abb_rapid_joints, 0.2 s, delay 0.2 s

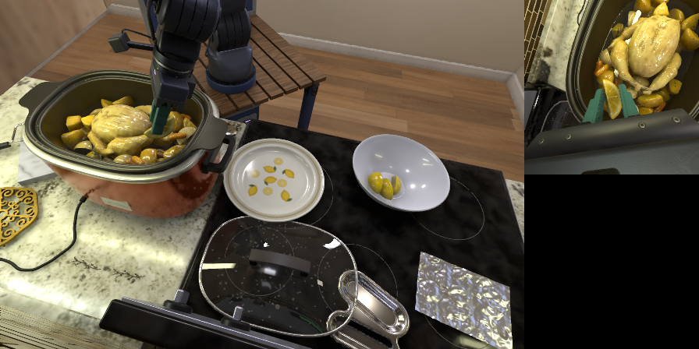R joints 7 5 -26 120 -30 47 -91, 580 -453 223, -4 -45 -89, -98 20 -6, 28. Camera 1030 -493 629, -48 32 -82, 51 86 4
MoveAbsJ [6.8,4.8,-25.8,119.5,-30.0,47.2,-91.0], vmax, fine, tool0;
g_MoveTo 27.6;

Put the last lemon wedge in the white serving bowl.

MoveAbsJ [6.1,3.6,-25.5,119.9,-31.9,46.5,-88.9], vmax, fine, tool0;
g_MoveTo 25.0;
